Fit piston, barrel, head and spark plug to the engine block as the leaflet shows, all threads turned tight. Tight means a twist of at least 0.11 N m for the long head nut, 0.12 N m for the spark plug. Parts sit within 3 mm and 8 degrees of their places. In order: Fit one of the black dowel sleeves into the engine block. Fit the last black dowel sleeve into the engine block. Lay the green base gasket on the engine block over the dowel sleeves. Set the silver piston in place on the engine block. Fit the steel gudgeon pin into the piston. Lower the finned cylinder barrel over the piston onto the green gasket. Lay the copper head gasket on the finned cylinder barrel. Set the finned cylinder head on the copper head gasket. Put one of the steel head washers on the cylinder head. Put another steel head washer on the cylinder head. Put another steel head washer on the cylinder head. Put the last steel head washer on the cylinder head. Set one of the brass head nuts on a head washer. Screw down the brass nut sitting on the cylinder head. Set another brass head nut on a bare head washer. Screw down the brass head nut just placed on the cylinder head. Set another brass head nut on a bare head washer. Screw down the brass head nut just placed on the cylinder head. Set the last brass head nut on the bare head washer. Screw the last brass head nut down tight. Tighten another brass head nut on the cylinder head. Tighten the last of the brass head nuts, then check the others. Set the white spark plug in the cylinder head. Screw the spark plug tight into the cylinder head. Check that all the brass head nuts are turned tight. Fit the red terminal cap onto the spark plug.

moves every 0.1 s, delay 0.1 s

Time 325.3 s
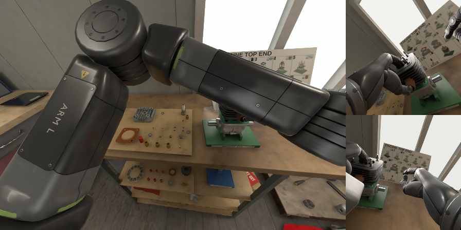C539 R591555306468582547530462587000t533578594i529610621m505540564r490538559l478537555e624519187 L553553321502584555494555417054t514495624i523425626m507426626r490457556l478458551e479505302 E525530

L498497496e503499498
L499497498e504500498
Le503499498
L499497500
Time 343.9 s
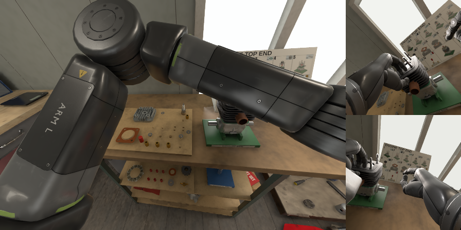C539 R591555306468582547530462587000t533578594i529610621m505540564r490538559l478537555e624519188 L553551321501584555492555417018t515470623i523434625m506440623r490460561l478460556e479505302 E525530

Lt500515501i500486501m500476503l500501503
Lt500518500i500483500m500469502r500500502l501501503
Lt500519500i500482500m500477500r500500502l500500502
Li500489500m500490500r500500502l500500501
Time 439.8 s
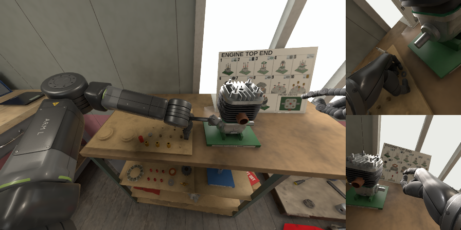C539 R591555305468582547530462587000t533578594i529610621m505540564r490538559l478537555e624519187 L511597336500600501474501403018t517476607i517431607m507456574r490460566l479461559e427533320 E525530

Li500505500
Lt500498500i501505500
Li501505500
Lt500498500i501504501
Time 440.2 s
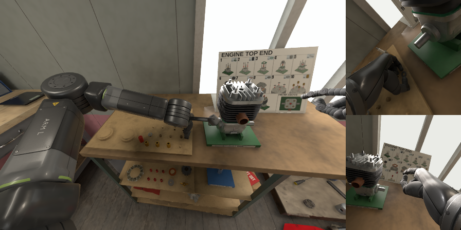C539 R591555305468582547530462587000t533578594i529610621m505540564r490538559l478537555e624519187 L511597336500600501474501403009t518471606i518438607m507456574r490460566l479461559e427533320 E525530

Lt500497500i500504501
Lt500496500i500504500
Lt500499500i499500500
Lt500498498i500502498m500500499r500500499l500500499
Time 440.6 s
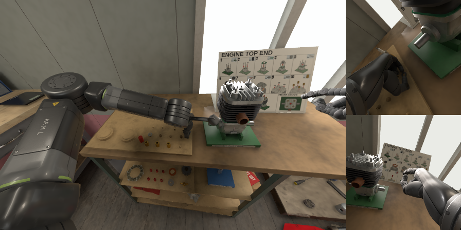C539 R591555305468582547530462587000t533578594i529610621m505540564r490538559l478537555e624519187 L511597336500600501474501403006t517469607i518440608m507456574r490460566l479461559e427533320 E525530

Lt501497498i501504498m500500497r500500497l500500497
hold
Lm500500497r500500497l501500497
Lt500497498m500500497r500500497
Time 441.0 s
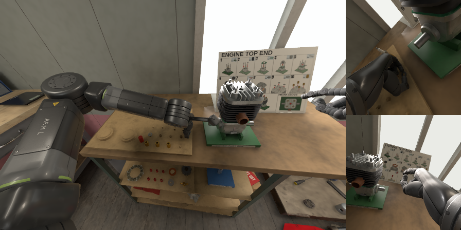C539 R591555305468582547530462587000t533578594i529610621m505540564r490538559l478537555e624519187 L511597336500600501474501403006t518469607i518440608m507456572r490460563l479461557e427533320 E525530

Lm500500497r500500497l501499498
hold
Lm500500497r500499498l500499498
hold
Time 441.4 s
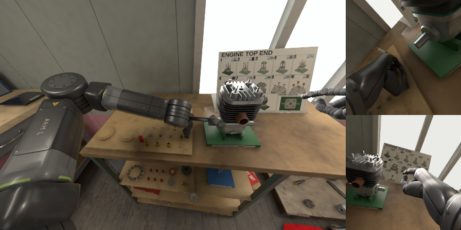C539 R591555305468582547530462587000t533578594i529610621m505540564r490538559l478537555e624519187 L511597336500600501474501403006t518468607i518440608m507456568r490460560l479460554e427533320 E525530

L499497499m500500497r500499498
L499494499l500499499
L499490500
L499486500r499499499
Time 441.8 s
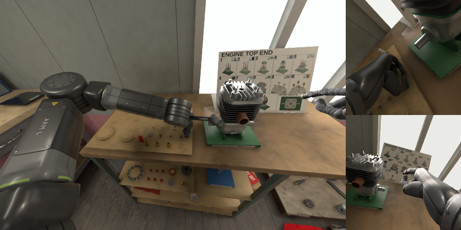C539 R591555305468582547530462587000t533578594i529610621m505540564r490538559l478537555e624519187 L511596335500600500474500403006t518468607i518439608m507456565r491459558l479459552e427532319 E525530

L502477499e500488497
L505469498500501500500e502484496
L511458497500502500500e505478495
L514452496500503500500e509476494
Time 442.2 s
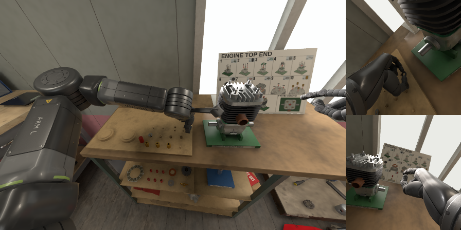C539 R592555306468582547530462587000t533578594i529610621m505540564r490538559l478537555e624519187 L513588336500600500473500404005t518468607i518439608m507456565r490458558l479459552e427529319 E525530

L516447496500503500500
L516446496500504500500
L516446496500504500500
L515447496500503500500e514476491
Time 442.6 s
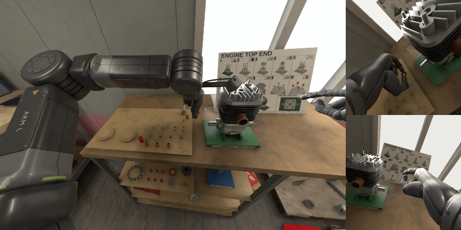C539 R592555306468582547530462587000t533578594i529610621m505540564r490538559l478537555e624519187 L520566334500600500469500405005t518468607i518439608m507456565r490458558l479459552e431519316 E525530

L516447496500503500500
L520448495500503500500
L527455494500504500500
L536463492500504499500
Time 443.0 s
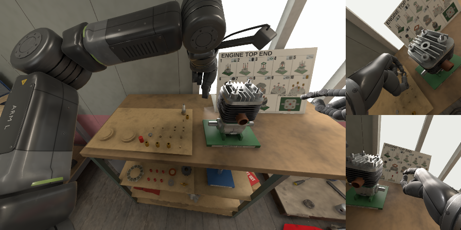C539 R591555306468582547530462587000t533578594i529610621m505540564r490538559l478537555e624519187 L527545332499600500465500406005t518468607i518439608m507456565r490458558l479459552e438510313 E525530

L544478491500503499500e544487492
L550489489500503500500e549490491
L551499489500503500500e550495491
L548503489
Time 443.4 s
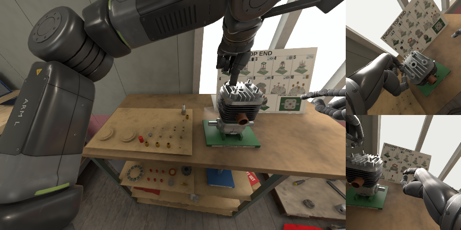C539 R591555306468582547530462587000t533578594i529610621m505540564r490538559l478537555e624519187 L546538329499600500460499408005t518468606i518439608m507456565r490458558l479459552e455505309 E525530

L537505492501501499500
L527502494501501499500
L513500497
hold
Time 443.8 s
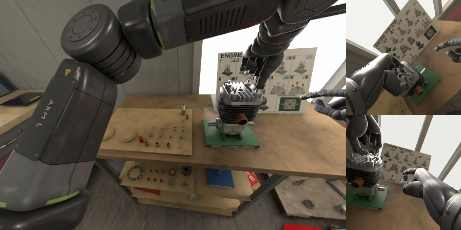C539 R591555306468582547530462587000t533578594i529610621m505540564r490538559l478537555e624519187 L561539326499600500459500409005t518468606i518439608m507456565r490458558l479459552e472506306 E525530

hold
L498499500
hold
hold
L499503499
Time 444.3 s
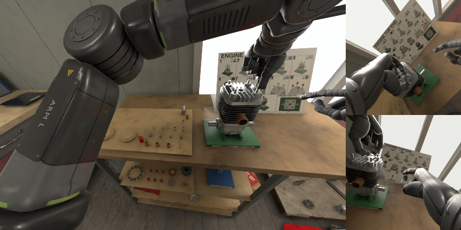C539 R591555306468582547530462587000t533578594i529610621m505540564r490538559l478537555e624519187 L561539326500600500459500409005t518468606i518439608m507456565r490458558l479459552e472506306 E525530

L498505499
L497505500
hold
hold
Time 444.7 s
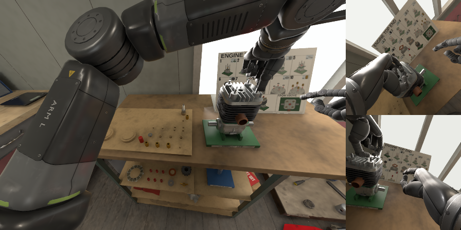C539 R591555306468582547530462587000t533578594i529610621m505540564r490538559l478537555e624519187 L561541326500600500458500409005t518468606i518439608m507456565r490458558l479459552e471506307 E525530

L499498499
hold
L499499499
L498501499
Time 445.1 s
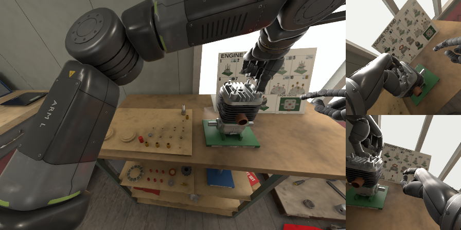C539 R591555306468582547530462587000t533578594i529610621m505540564r490538559l478537555e624519187 L561541326500600500459500409005t518468606i518439608m507456565r490458558l479459552e471506307 E525530

L498502499
L498503500
hold
Lt500498499i501506497
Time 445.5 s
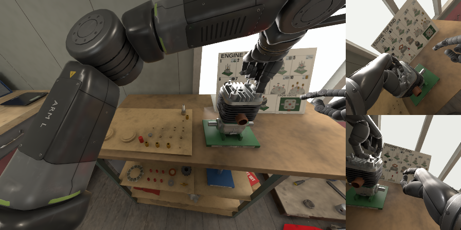C539 R591555306468582547530462587000t533578594i529610621m505540564r490538559l478537555e624519187 L561543326500600500459500409005t518468606i518440608m507456565r490458558l479459552e471507307 E525530

hold
hold
Lt500497498
hold
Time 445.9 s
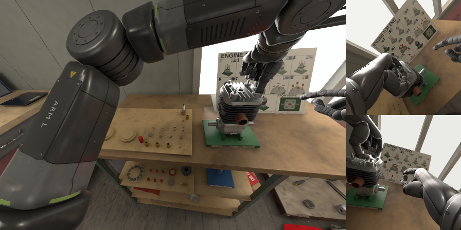C539 R591555306468582547530462587000t533578594i529610621m505540564r490538559l478537555e624519187 L561543326500600500459500409005t518468607i518441608m507456565r490458558l479459552e471507307 E525530

L498499499
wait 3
L498501499
L498503499
L499505500
